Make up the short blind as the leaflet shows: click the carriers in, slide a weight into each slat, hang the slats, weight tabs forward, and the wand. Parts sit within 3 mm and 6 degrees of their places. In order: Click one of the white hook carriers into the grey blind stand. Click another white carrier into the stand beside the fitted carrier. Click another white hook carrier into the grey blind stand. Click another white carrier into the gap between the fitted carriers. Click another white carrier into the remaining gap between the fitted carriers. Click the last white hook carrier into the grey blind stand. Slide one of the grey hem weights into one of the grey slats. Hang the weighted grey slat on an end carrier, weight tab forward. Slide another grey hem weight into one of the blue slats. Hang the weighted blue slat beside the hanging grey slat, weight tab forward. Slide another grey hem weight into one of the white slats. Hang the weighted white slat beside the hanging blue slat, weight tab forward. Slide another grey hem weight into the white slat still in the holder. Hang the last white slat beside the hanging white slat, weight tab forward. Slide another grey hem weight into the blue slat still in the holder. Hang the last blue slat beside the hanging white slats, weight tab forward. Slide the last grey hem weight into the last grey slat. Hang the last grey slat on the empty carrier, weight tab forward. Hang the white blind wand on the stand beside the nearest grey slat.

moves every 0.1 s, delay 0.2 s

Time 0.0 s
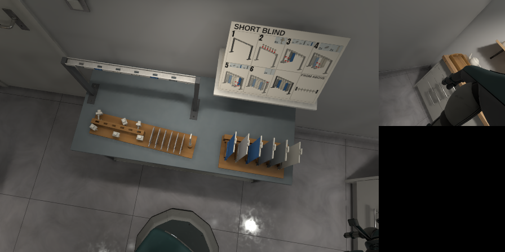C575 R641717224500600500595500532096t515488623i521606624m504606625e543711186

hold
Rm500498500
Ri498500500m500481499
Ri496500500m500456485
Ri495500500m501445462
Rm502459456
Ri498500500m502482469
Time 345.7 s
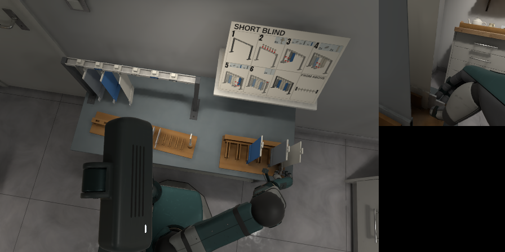C575 R616821277514583554599492487015t515532624i521562625m505562625e559696239

R502501487i500496500m500496500
R504501496500501500500t500501501i500497500m500496500
R504501504t500503500i500496500m500495500
R503501509500499501500i500496500
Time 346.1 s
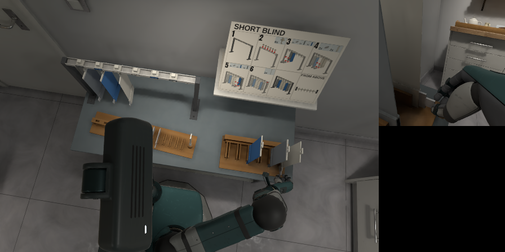C575 R617821272516583553598492484006t515537624i521558625m504558625e560696237

R503500510500498500500t500499500i500496500m500496500
R502500506i500496500m500496500
R500500496500500500500t502514495i499493497m500497498
R498500488500502500500t504530486i498484491m501493495
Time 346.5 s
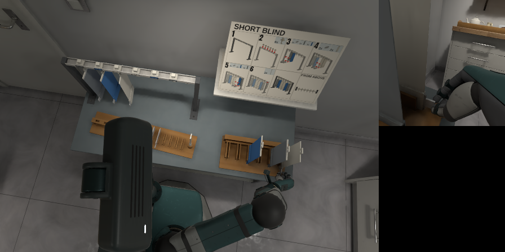C575 R618821276515583553599492485002t515536624i521553625m504553625e560697238

R498500490t506541476i498476485m501488492
Rt505532482i497479488m501491495
Rt504521489i496486493m500493497
Rt502512494i499490496m498496499
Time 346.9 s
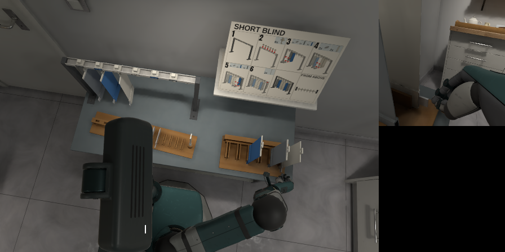C575 R618821272516583553598492484000t514549620i522549623m506550623e560697237

Rt502505497i500494498m498499500
R501500504t501498500i500498500m499501501
R502500509500499500500t500492502i499504502m500503502
R502500511500498500500m500503502
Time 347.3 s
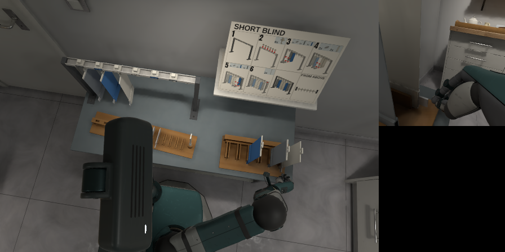C575 R618821272516583553598492484000t514548620i523550624m503550624e560697237

R501500509t500494501
R500499501
R498499493500501500500t502515494i499489495m500494497
R498500490t505531484i497479488m501489493
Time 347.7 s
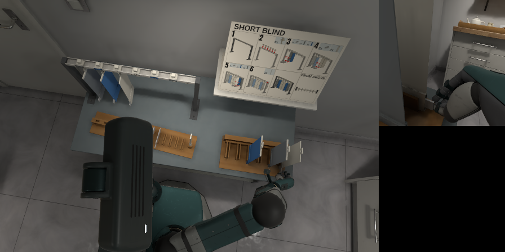C575 R618821276515583554599492486000t513541622i523553626m503553626e560697238

R498500490500502500500t506536477i497475484m501486491
R499500494t500491504i500503503m501501502
Rt501490504
Rt500491503i502504502m497500501
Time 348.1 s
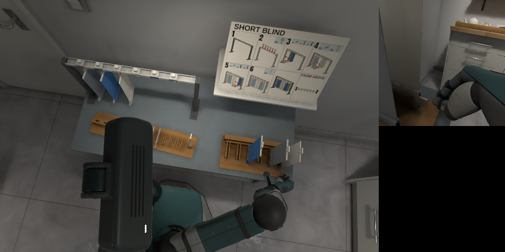C575 R617821272516583553598492484000t513549619i521547623m506552624e560697237

hold
R500498499t500493500i502509502m499505500
R499488499502501499500t500495500m500505500
R497476500505503498500t501495500i500509501m500506500
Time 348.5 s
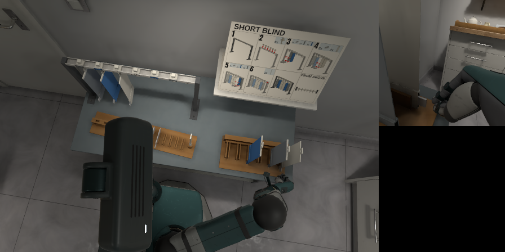C575 R618821272516583553598492484000t513539623i523551626m503553626e560696237

R495461500508504496500t501497501i499505500
R495449500511505495500t501496501i499506499m500505500
R494441500513505495500i500506499m501503500
R493438500514505494500t501497501i500506499m501504500
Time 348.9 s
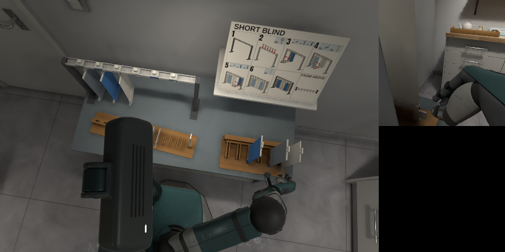C575 R616805272523576561597489477009t514534623i522558628m503559626e554686234

R493439501514505494500i500504499
R494442501513504495500
R495451501512503496500i499500499
R496460501510502496500
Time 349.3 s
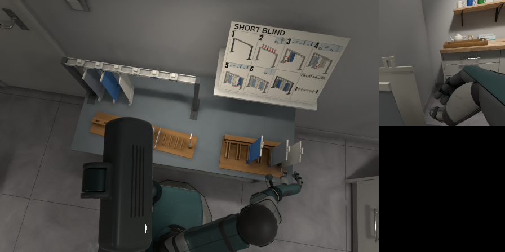C575 R614779273533560573594487468017t515531624i522563626m504563626e542670229

R497471501507502497500
R498480501505501498500
R499489501
hold
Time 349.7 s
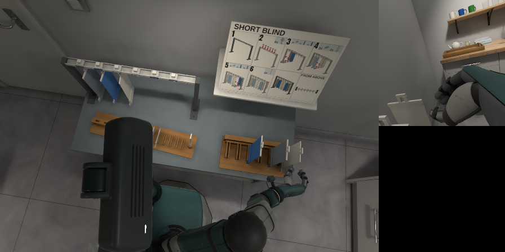C575 R613765273538550578592487464017t515531624i521563625m504563626e535664226

hold
hold
hold
R504505507501499500500
R507510515501498500500
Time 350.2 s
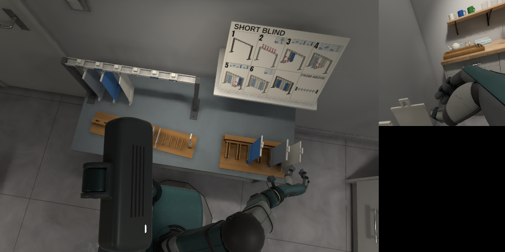C575 R613764273538550578592487463017t515531624i521563625m504563626e534663226

R508512518
R507510516500498501500
R506508513501498501500
R505507512
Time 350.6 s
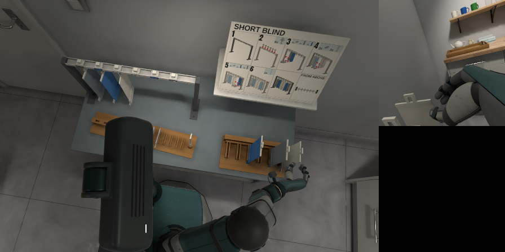C575 R616768280535549580593488466017t515531624i521563625m504563626e539668230

R505506511
R504505509500499500500
R502503505
hold
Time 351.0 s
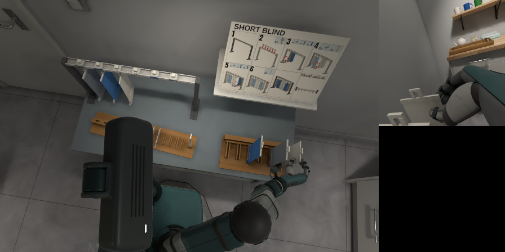C575 R617771284533548581594489468017t515531624i521563625m504563626e541670232

hold
Rt500505500i500496500m500494499
hold
Ri500495500m500494500
Rt500504500i500495500m500495500
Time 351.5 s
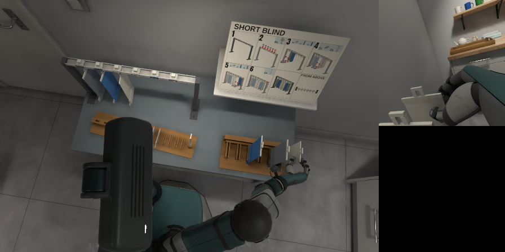C575 R618771285533549581594489468015t515532624i521562625m504562626e541671233

Rt500504500i500495500m500495500
Rt500504500i500495500m500495500
Rt500504500i500495500m500496500
Rt500501500i500497500m500499500
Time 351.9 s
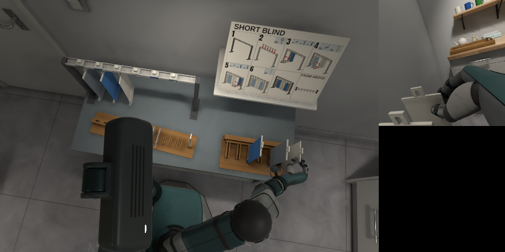C575 R618771285533549581594489468001t515538624i521555626m504553625e541671233

Rt502516493i499490495m500495496
Rt504532483i498480489m501489493
R500499500t507542473i497473483m501485491
R500491499t506540475
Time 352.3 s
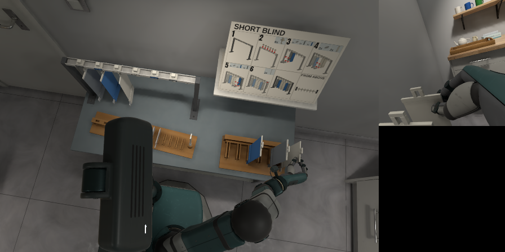C575 R618771285533549581594489468000t515540624i521551625m504552625e541671233

R499482498
R496473498
R492469499500499500500
R489473501
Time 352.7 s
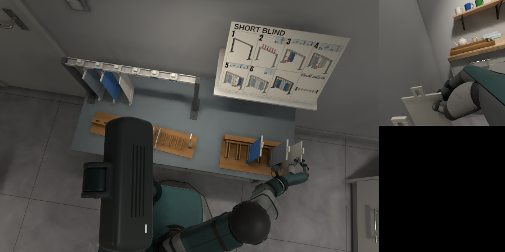C575 R617766285533549581594489468000t515542623i521551625m505552625e537667230

R489480502501499500500
R493490502
R498496501
hold
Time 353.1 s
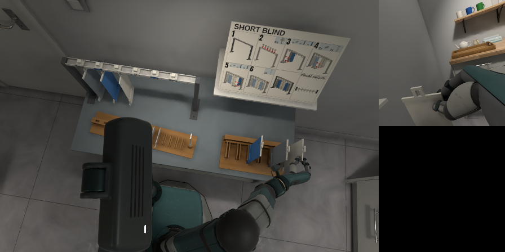C575 R614757285532548581594489469000t515542623i521551625m505552625e530661227

hold
R508499492499502500500
R517498482499504500500
R525497474499506500500
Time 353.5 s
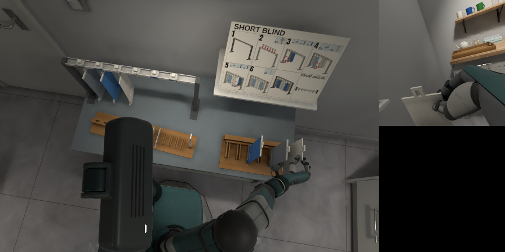C575 R613756285532548582594489469000t515542623i521551625m505552625e529661227

R529497469499507500500
R531496467498508500500
R531496466498508501500
R532496465499508501500
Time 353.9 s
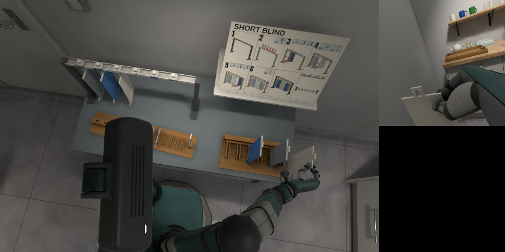C575 R623755275539549578592489462000t515542623i521551625m505552625e532661224

R532496465499508500500
R531496466498507500500
R531497466498507501500m500484491
R531496465498507501500
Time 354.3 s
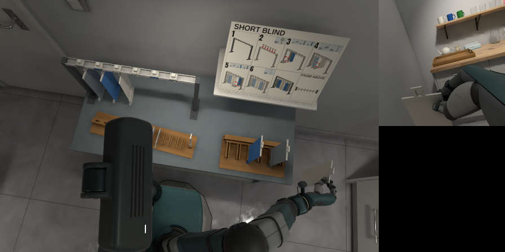C575 R639753260547552571586489451000t515542623i521551625m505552625e536663218

R531496465499507500500
R531496465499506500500
R531496465498506501500
R532496465498506501500
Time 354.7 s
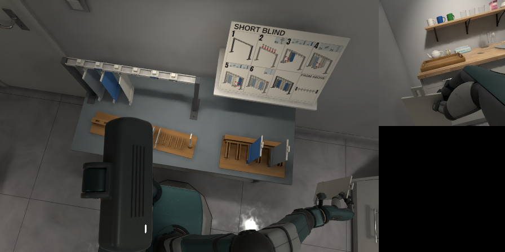C575 R652752246553554565581488443000t515542623i521551625m505552625e541666214

R531496465499506500500
R531497466499506500500
R531496465499505501500
R531496465498505501500
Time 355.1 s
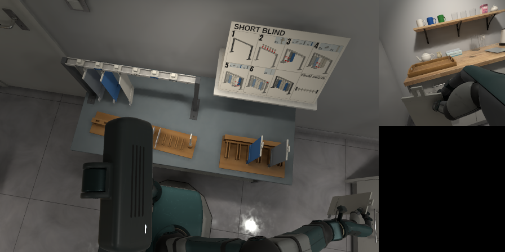C575 R665750234557556560577488437000t515542623i521551625m505552625e546669211

R531496466498505501500
R531496466499505501500
R531496466499505500500
R529496467499504500500
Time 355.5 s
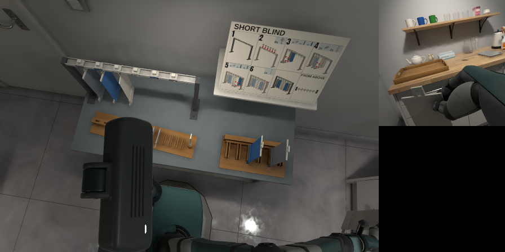C575 R680749218561558554572488432000t515542623i521551625m505552625e554677206

R527496469499504500500
R521497476499503500500
R514498483499502500500t507538476m500484490
R507498490
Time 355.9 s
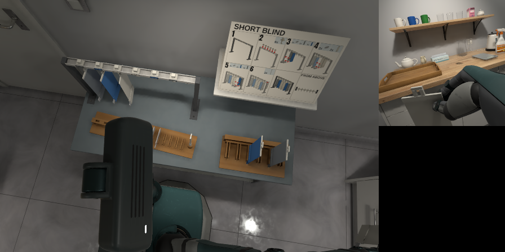C575 R693747206563559550568488428000t515542623i521551625m505552625e560684202

hold
hold
hold
B499500500
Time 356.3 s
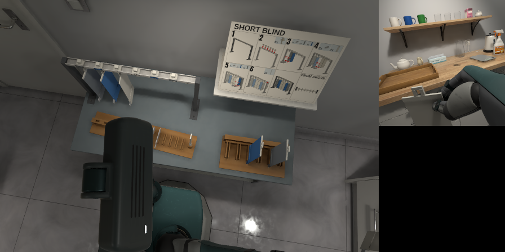C575 R696747202564560548567487427000t515542623i521551625m504551625e561686201

B496500500
B490500500
B484500500
B479500500
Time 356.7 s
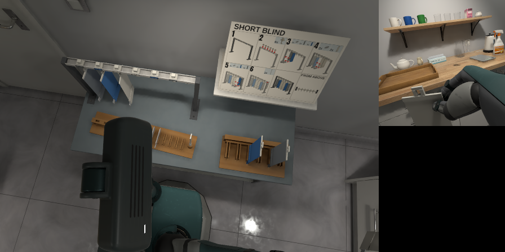C575 R695747202564560548567487427000t515542623i521551625m504551625e560686201

B474500500
B469500500
B464500500
B460500500
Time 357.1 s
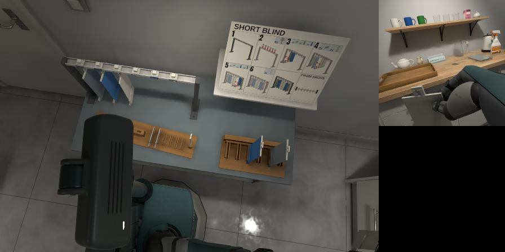C575 R685747204564560548567487427000t515542623i521551625m504551625e552686202

B455500499
B451500499
B447500499
B443500500
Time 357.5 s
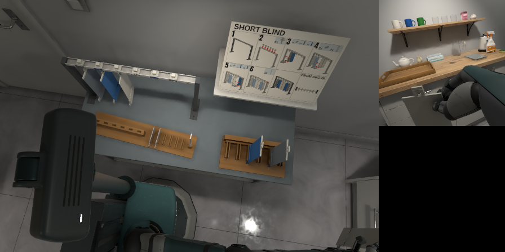C575 R667747206564560548567487427000t515542623i521551625m504551625e535686205

B440500500
B437500500
B434500500
B431500499
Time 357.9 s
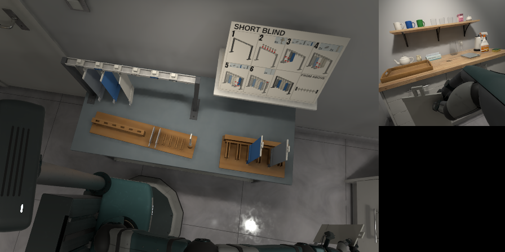C575 R639747210564560548567487427000t515542623i521551625m504551625e505686209

B429500499
B428500499
B427500500
B425500500
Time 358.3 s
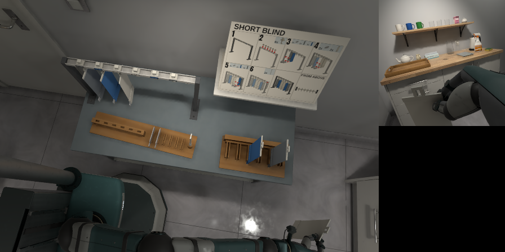C575 R609747214564560548567487427000t515542623i521551625m504551625e474686213

B425500500
B424500499
B425500499
Rt506538476 B426500499
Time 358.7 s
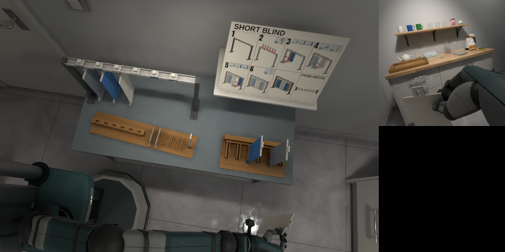C575 R581747218564560548567487427000t515542623i521551625m504551625e450686217

B426500500
B427500500
B429500500
B432500499
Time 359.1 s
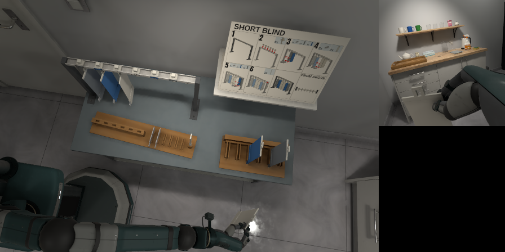C575 R549747223564560548567487427000t515542623i521551625m504551625e419686222

B433500499
B436500499
B440500500
B443500500
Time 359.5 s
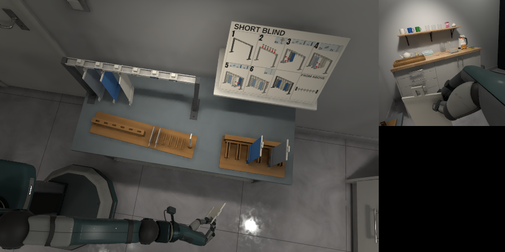C575 R517747227564560548567487427000t515542623i521551625m504551625e382686227

B447500500
B450500500
B455500500
B459500499
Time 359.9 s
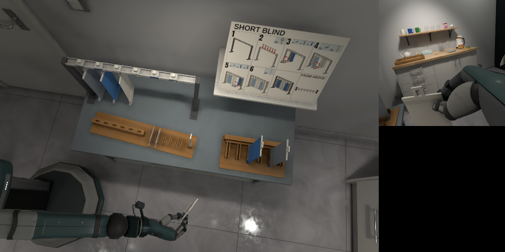C575 R494747231565560548567487427000t515542623i521551625m504551625e359686231

B464500499
Rt505538477m502483489 B469500500
B473500500
B478500500
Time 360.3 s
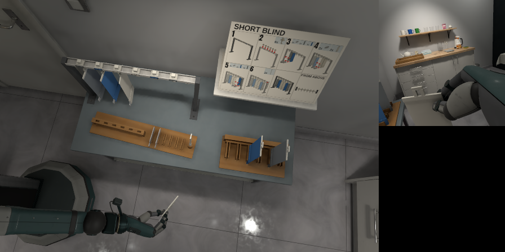C575 R479747233565560548566487426000t515542623i521551625m504551625e347686232

B484500500
B490500500
B495500500
B498500504
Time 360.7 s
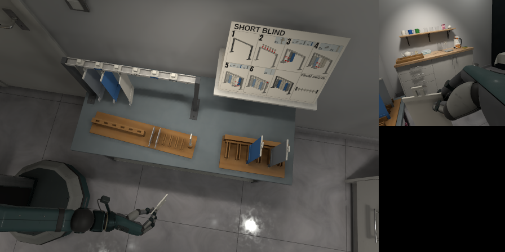C575 R471747234565560548566487426000t515542623i521551625m503551624e336686234

B500500516
B500500532
R500500502 B500500547
R499500502 B500500558
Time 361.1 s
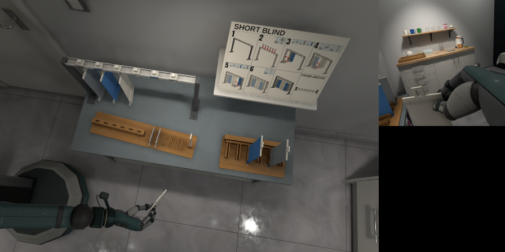C575 R470747241563560550569487428000t515542623i521551625m503551624e336686236

R499499501 B500500566
R500499501 B500500571
B500500572
B500500569
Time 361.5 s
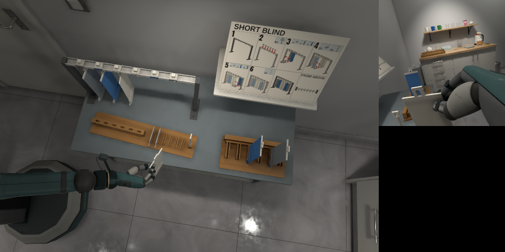C575 R467747280553560560580487442000t515542623i521551625m503551624e335686250

B500500562
R500500499 B500500553
R500500499 B500500541
R500500499 B500500526
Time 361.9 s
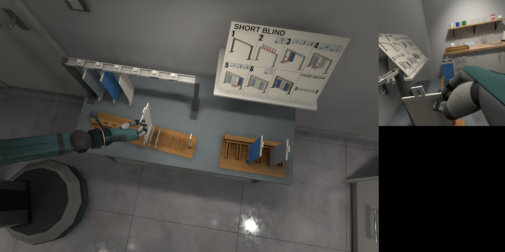C575 R453747326539560570591487460000t515542623i521551625m503551624e331686270

B500500511
R501500498
hold
hold
